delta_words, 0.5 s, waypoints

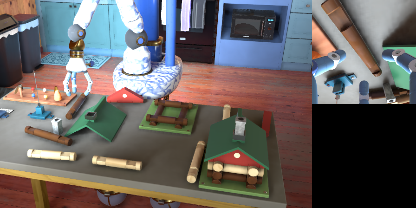R -346 629 1401, -5 97 -22, 43 -18 -88, 67, tips 0 -41 147, 36 21 147, -36 21 147. Base. Camera 710, 0 44 90, 100 0 0

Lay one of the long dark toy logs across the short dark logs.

R left 11 down 19 cw 2 open 1t500500500i500500500m500500500 B500500500
